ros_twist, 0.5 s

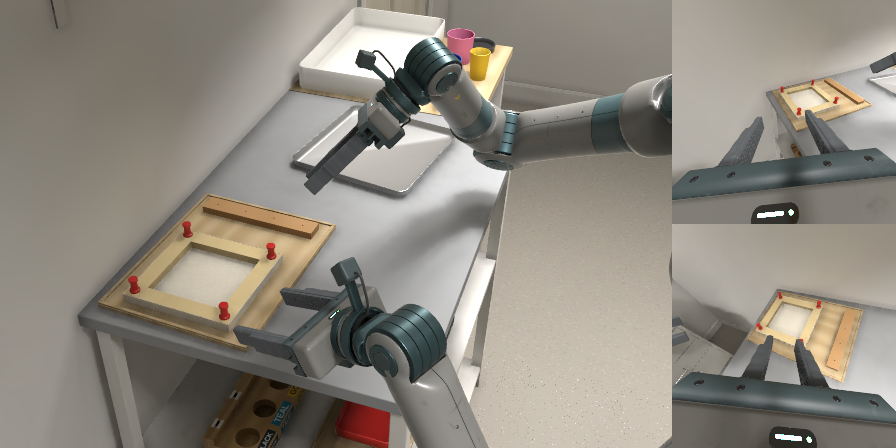R 648 -256 1019, 69 24 -68, 6 -96 -27, 40. L 679 44 992, 71 -58 -41, -59 -80 11, 77. Base. Camera 514 848 1726, 7 -81 -58, -100 -9 0

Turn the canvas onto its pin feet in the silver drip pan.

right_twist: {linear: {x: -0.098, y: 0.025, z: 0.143}, angular: {x: 0.36, y: 0.13, z: -0.25}}
right_gripper: {position: 0.040}
left_twist: {linear: {x: 0.141, y: -0.158, z: -0.082}, angular: {x: 0.20, y: 0.17, z: 0.27}}
left_gripper: {position: 0.057}
cmd_vel: {linear: {x: 0.000, y: 0.000}, angular: {z: 0.000}}
